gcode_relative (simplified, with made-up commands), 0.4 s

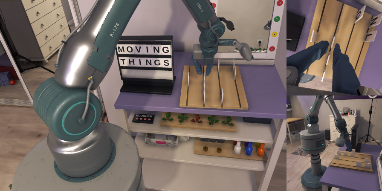R 666 -65 92, 31 17 -94, 45 -89 -1, 18. Camera -179 -437 638, 60 54 -58, 61 -79 -11

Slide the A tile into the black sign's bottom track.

G91 G1 X0.4 Y-1.0 Z-5.5
